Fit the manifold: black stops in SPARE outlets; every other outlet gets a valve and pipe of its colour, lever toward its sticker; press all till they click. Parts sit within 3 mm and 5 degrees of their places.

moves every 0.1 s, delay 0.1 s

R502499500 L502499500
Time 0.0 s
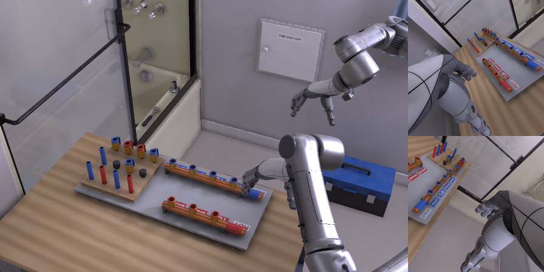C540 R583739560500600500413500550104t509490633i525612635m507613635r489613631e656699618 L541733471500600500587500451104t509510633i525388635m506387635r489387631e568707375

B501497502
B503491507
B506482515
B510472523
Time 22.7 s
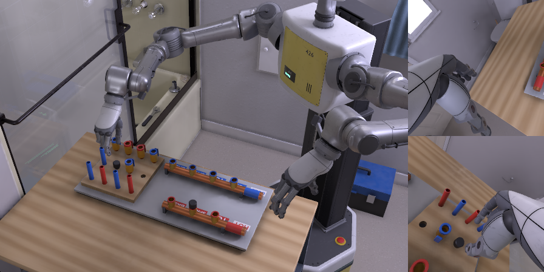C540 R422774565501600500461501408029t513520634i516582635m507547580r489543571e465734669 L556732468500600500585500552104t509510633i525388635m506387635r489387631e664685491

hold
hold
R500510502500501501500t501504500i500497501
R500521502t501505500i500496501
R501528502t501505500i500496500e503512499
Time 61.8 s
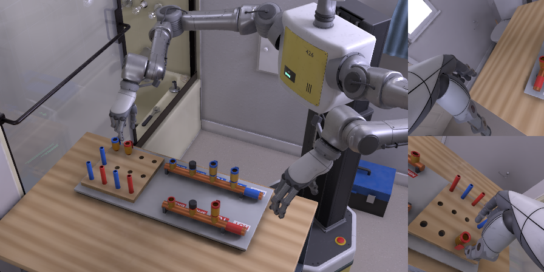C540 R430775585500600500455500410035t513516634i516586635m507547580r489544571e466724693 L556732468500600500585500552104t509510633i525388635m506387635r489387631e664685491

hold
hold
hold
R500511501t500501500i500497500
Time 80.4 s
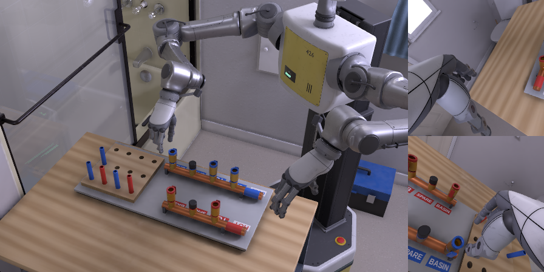C540 R465767559501600497455498411029t513519634i516582636m507547579r489544571e464728673 L556732468500600500585500552104t509510633i525388635m506387635r489387631e664685491

R460502468501498501500
R459505468501498501500
R460507469501497501500
R466511474
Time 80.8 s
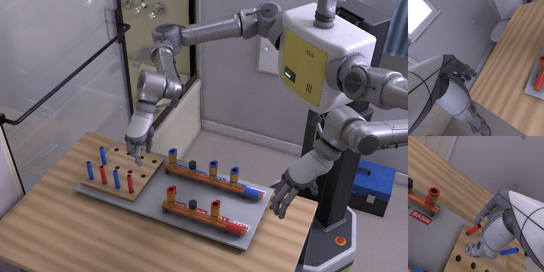C540 R448768545502600500459501409028t513520634i516581636m507547580r489544571e464725659 L556732468500600500585500552104t509510633i525388635m506387635r489387631e664685491

R474514479499499502500e506501471
R484513488e505504481
R493509496
R498506501
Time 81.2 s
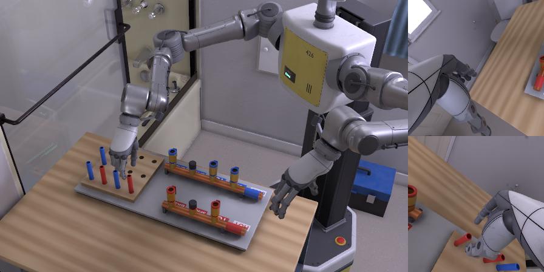C540 R438774536501600500460500408028t513520634i516581636m507547580r489544571e467725647 L556732468500600500585500552104t509510633i525388635m506387635r489387631e664685491

R500502501500500501500
hold
hold
R500506502t500501500i500497500
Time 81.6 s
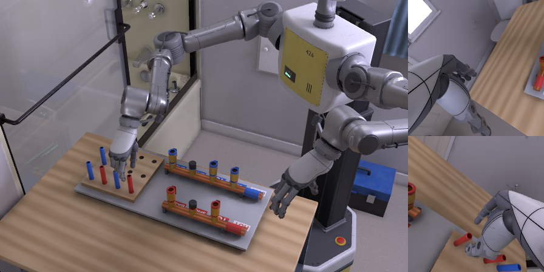C540 R438775536500600500460500408028t513520634i516581636m507547580r489544571e467726646 L556732468500600500585500552104t509510633i525388635m506387635r489387631e664685491

R500514502t501504500i500494500
R500518502i500494500
R500518502t501504500i500494500
R501514502t501504500i500494499
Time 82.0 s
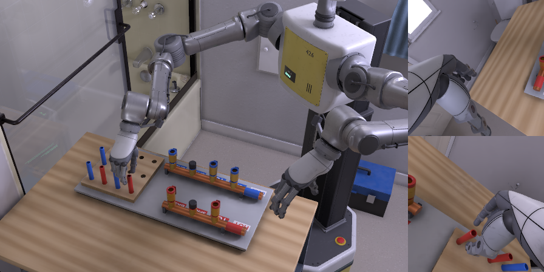C540 R437782536500600500460500408022t514523634i516575636m507547580r489544571e468731646 L556732468500600500585500552104t509510633i525388635m506387635r489387631e664685491

R501509501i500494499
R501504501t501504500i500494500
Rt501504500
Ri500496500
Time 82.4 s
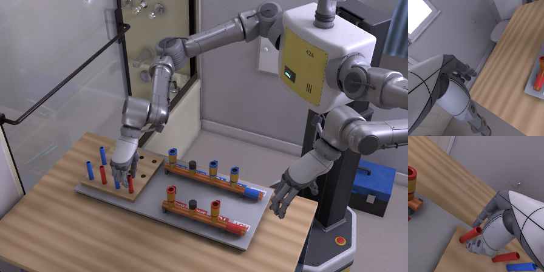C540 R437785536500600500460500408015t515527634i516569635m507547580r489544571e468732646 L556732468500600500585500552104t509510633i525388635m506387635r489387631e664685491

Rt501504500i501494500
Rt501504500
Rt501504500i501495500
Rt500504500i500495500
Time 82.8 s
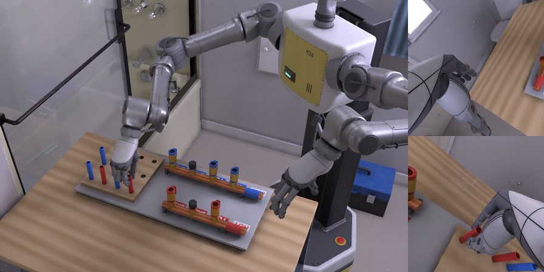C540 R437785536500600500460500408007t515532634i517563636m507547580r489544571e468732646 L556732468500600500585500552104t509510633i525388635m506387635r489387631e664685491

Rt500504500i500495500
Rt500506498i501493497
Rt502519493i504481491m500500497r500500498
Rt503531487i506470484r500500497
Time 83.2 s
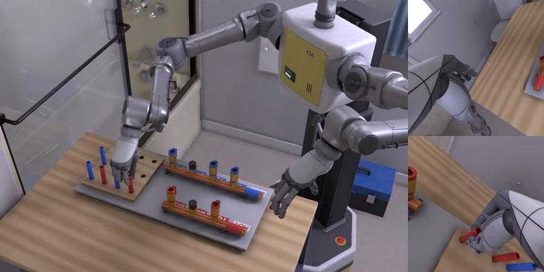C540 R437785536500600500460500408005t516533634i517561636m507547580r489544571e468732646 L556732468500600500585500552104t509510633i525388635m506387635r489387631e664685491

Rt504534486i506469483m500500496r500500497
R501495502t504533486i505468483m500500497r500500497
R501489502t504533486m500500497r500500497
R501480501t503533486i506469483m500500497r500500497
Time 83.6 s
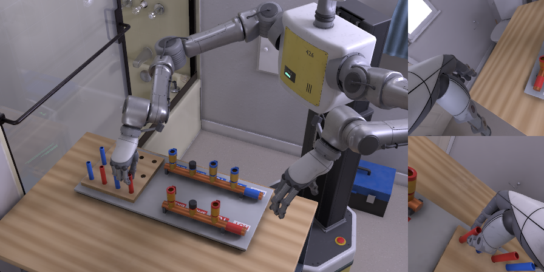C540 R437784536500600500460500408003t516535634i518560635m507547575r489544567e468732646 L556732468500600500585500552104t509510633i525388635m506387635r489387631e664685491

R504472500t503532486m500500497r500500497
R512467496500501500500t503532486m500500497r500501497
R521466491t503532486m500500497r500501497e500482492
R531466487t503532486i506468483m500500497e501481488
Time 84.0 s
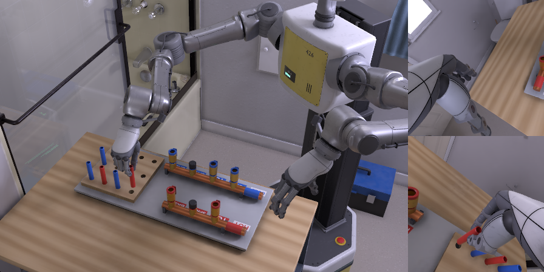C540 R441772535500600500459500409003t516535633i518560635m507548572r489544563e467727646 L556732468500600500585500552104t509510633i525388635m506387635r489387631e664685491

R537466484t503532486m500500497r500501498e503483485
R539467482t503532486m500501498e505485481
R540469482t503532486m500501498r500501499e506483479
R543475481t503532486r500501499
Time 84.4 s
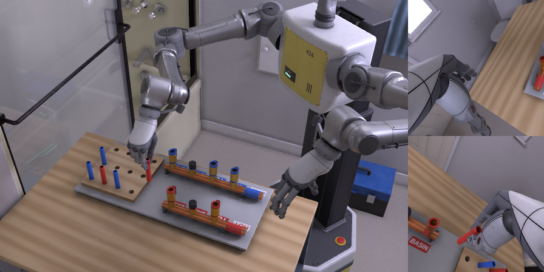C540 R459756526500600500459500409003t516535633i518560635m507548568r489546561e469717639 L556732468500600500585500552104t509510633i525388635m506387635r489387631e664685491

R545483480t503532486
R547491478500501500500t503532486
R548496478t503532486
R549498478t503532486
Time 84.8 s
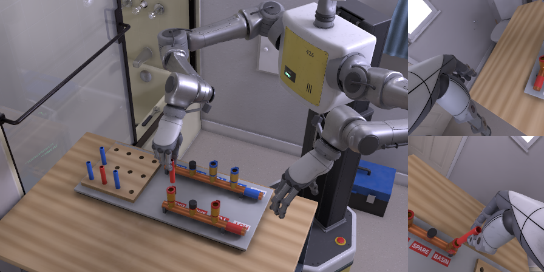C540 R479752516500600500458500409003t516535633i518560635m507549568r489546560e474715627 L556732468500600500585500552104t509510633i525388635m506387635r489387631e664685491

R549499478t503532486
R549500478t503532486e520499468
R546501479t503532486e520496471
R536505485t503532486e517500476
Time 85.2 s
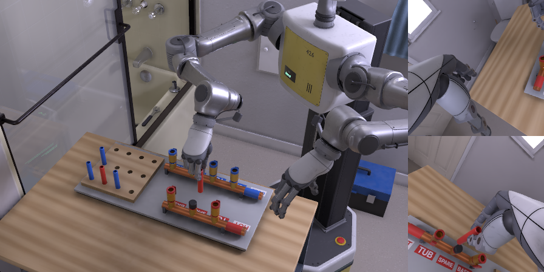C540 R498752508500600500458500409003t516535633i518560635m507549568r489546560e480715617 L556732468500600500585500552104t509510633i525388635m506387635r489387631e664685491

R524509490t503532486
R511509496t503532486
R503508501t503532486
R500503502499500499500t503532486
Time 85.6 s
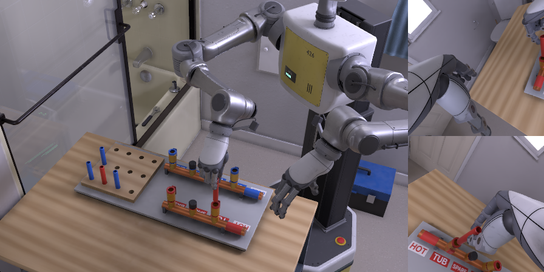C540 R506756503500600500458500409003t516535633i518560635m507549568r489546560e485716610 L556732468500600500585500552104t509510633i525388635m506387635r489387631e663685491

Rt503532486
R501499501t503532486
Rt503532486
Rt503532486
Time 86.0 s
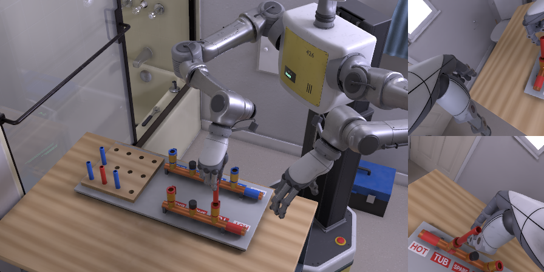C540 R506757503500600500458500409003t516535633i518560635m507549568r489546560e485717611 L556732468500600500585500552104t509510633i525388635m506387635r489387631e664685491

R500501501t503532486
R500503501t503532486
R500504501t503532486
R500505501t503532486
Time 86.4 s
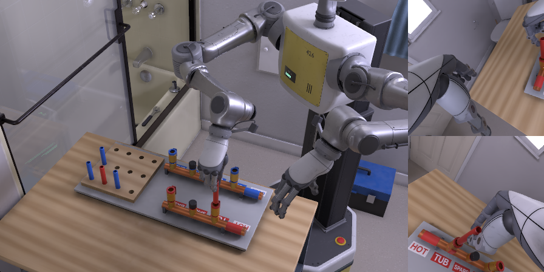C540 R506758503500600500458500409003t516535633i518560635m507549568r489546560e485718610 L556732468500600500585500552104t509510633i525388635m506387635r489387631e664685491

R500505501t503532486
R500505501t503532486
R500504502t503532486
R500504502t503532486
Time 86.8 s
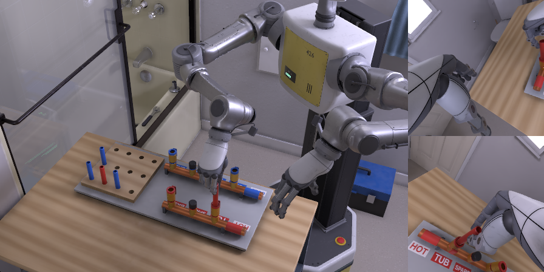C540 R506760503500600500458500409003t516535633i518560635m507549568r489546560e485719610 L556732468500600500585500552104t509510633i525388635m506387635r489387631e664685491

R500504502t503532486
R501505501t503532486
R501505501t503532486
R500504502t503532486
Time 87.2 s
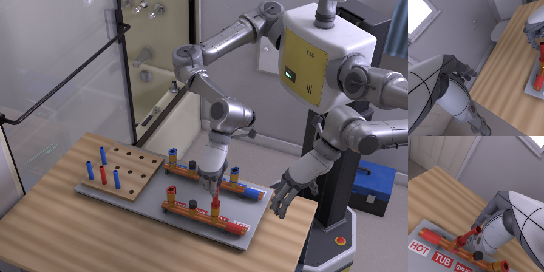C540 R506763503500600500458500409003t516535633i518560635m507549568r489546560e485721611 L556732468500600500585500552104t509510633i525388635m506387635r489387631e664685491

R500504502t503532486
R500503502t503532486
Rt503532486
Rt503532486
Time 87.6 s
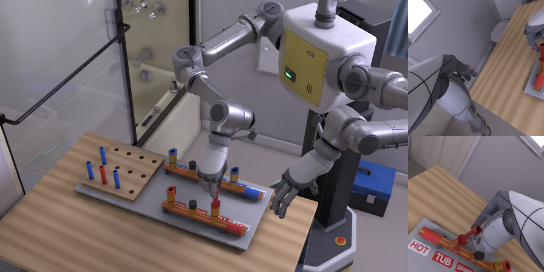C540 R506764503500600500458500409003t516535633i518560635m507549568r489546560e485722611 L556732468500600500585500552104t509510633i525388635m506387635r489387631e664685491

Rt503532486
Rt502527489i505472486
R500501501t501512497i502488496
R500502501t500499500i500501500
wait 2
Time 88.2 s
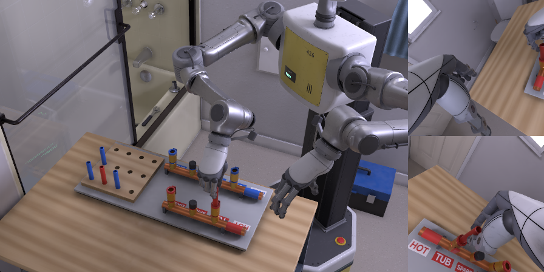C540 R506764503500600499458500409005t516533634i518562636m507549568r489546560e485722611 L556732468500600500585500552104t509510633i525388635m506387635r489387631e663685491

R500499502t500500499i500500499
R501497502t500499500i500502500
R499495503t499495500i499508500m500500502r500499502
R496493504t498491500i498514500m500499505r500499506
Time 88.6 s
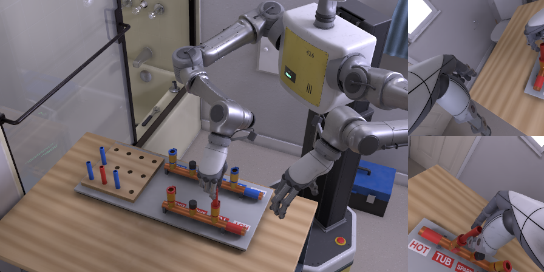C540 R506764503500600500458500409008t516532633i518563635m507549568r489546560e485722611 L556732468500600500585500552104t509510633i525388635m506387635r489387631e664685491

R486494509i499511500m500497506r500499506
R474496514t499496500m499499507r500499506
R463500520t500501500m499500507r500499505
R456503524t500502501m500501506r500498505e482500527
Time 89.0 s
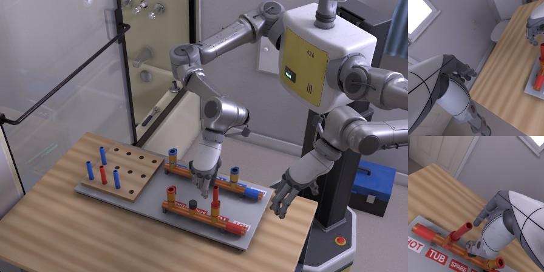C540 R498763507500600500458500409021t514524633i517576635m507546575r489545567e480722618 L556732468500600500585500552104t509510633i525388635m506387635r489387631e663685491

R453505525m500500502r500499503
R453506525m500500502
R453506525
R453507525
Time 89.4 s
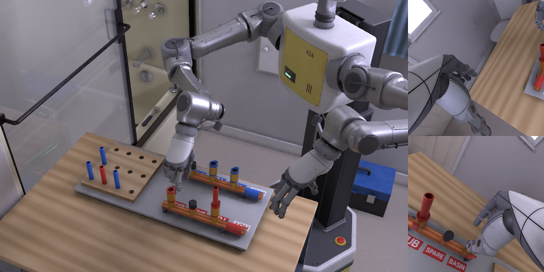C540 R480765516500600499458500409019t514526634i517576635m507547579r489543571e474722628 L556732468500600500585500552104t509510633i525388635m506387635r489387631e664685491

R452507525
R452506525500499500500e491498522
R453506525
R453505525
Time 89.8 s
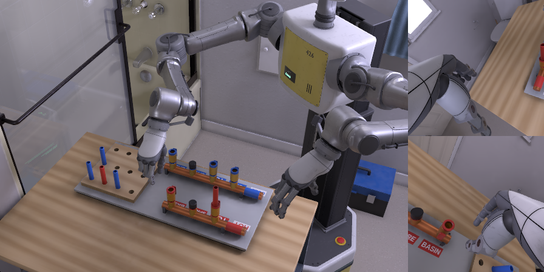C540 R459769526501600500459500409019t514526634i517576635m507547580r489543571e469723639 L556732468500600500585500552104t509510633i525388635m506387635r489387631e664686491

R453506526
R453507525
R457507523
R464507520500500501500
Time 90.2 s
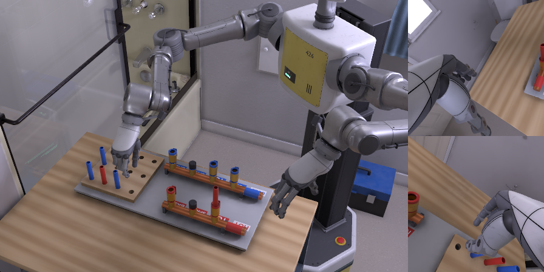C540 R438772536501600500459500409019t514526634i517576635m507547580r489543571e467724647 L556732468500600500585500552104t509510633i525388635m506387635r489387631e664686491

R475506514
R488504508
R496502503
hold
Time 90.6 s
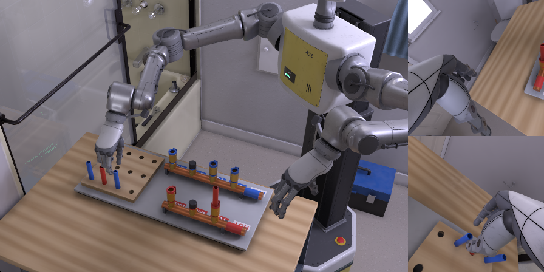C540 R426775542500600500460500409019t514526634i517576635m507547580r489543571e466725649 L556732468500600500585500552104t509510633i525388635m506387635r489387631e664686491

hold
R501499502
Rt500502500
R501505502t501505500i500496500
R501512501t501506500e502504495
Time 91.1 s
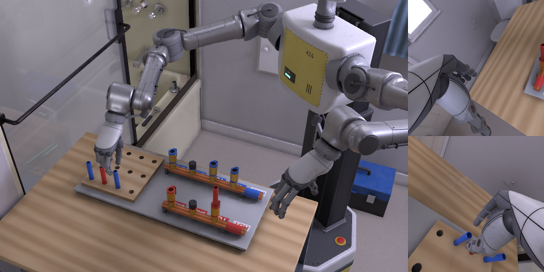C540 R426775542500600500459500409018t515527634i517576635m507547580r489543571e466725649 L556732468500600500585500552104t509510633i525388635m506387635r489387631e664686491

R501517501t501505500i500496500
R501518501500499500500t501505500i500496500
R501516502t501504500i500496500
R501510502500500500500t501504500i500496500
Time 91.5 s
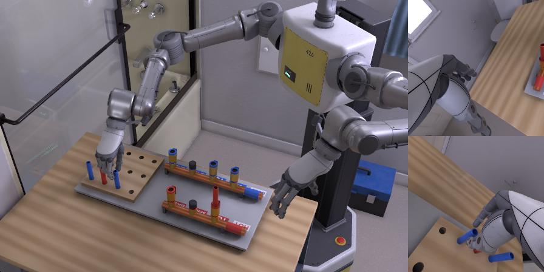C540 R426783542500600500460500408009t516533634i517571635m507547580r489543571e467728648 L556732468500600500585500552104t509510633i525388635m506387635r489387631e664685491

R501504501t501504500i500495500
Rt501504500i500495500
Rt501504500i500495500
Rt500504499i500496499
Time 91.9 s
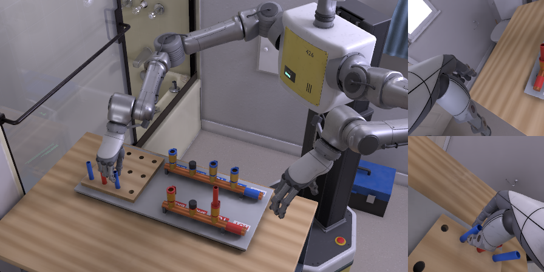C540 R426785542500600500460500408004t516537635i517567636m507547580r489543571e467729648 L556732468500600500585500552104t509510633i525388635m506387635r489387631e664685491

Rt502517494i503483494m500500498r500500498
Rt503529487i505472487m500500496r500500497
Rt504534484i506468484r500500497
Rt504534484i506466483m500500497r500500497
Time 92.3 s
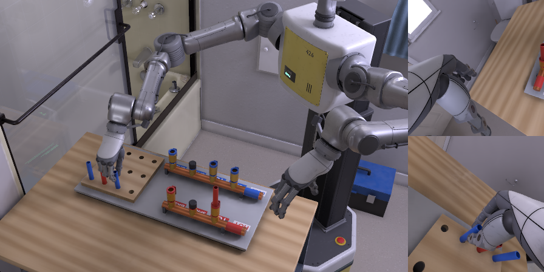C540 R426785542500600500460500408000t517539634i518565635m507547577r489543569e467729648 L556732468500600500585500552104t509510633i525388635m506387635r489387631e664685491

R501496502t504533484m500500497r500500497
R501491502t504533484m500500497r500500497
R501483501t504533484m500500497r500500497
R502476501t504533484m500500497r500501497
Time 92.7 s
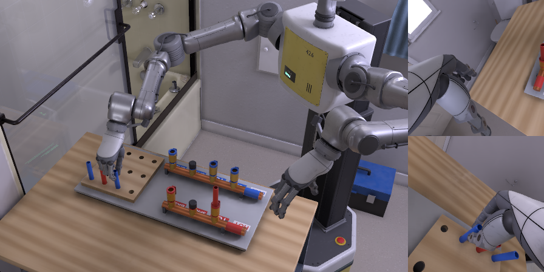C540 R426782542500600500460500408000t517540634i517565635m507547574r489543565e467728648 L556732468500600500585500552104t509510633i525388635m506387635r489387631e664685491

R510474502t504533484m500500497r500501497
R521475502t504533484m500500497
R534478501t504533484m500500497r500501498
R544481500t504533484m500501497e497491506
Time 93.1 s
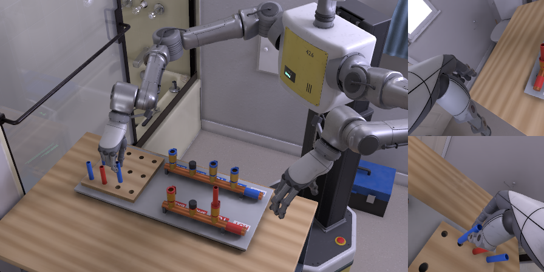C540 R430773542500600500460500408000t517540634i517565635m507547571r489544562e466724650 L556732468500600500585500552104t509510633i525388635m506387635r489387631e664685491

R549484500t504533484r500501499
R551485500t504533484r499502499
R550486500500501499500t504533484
R551486500t503533484
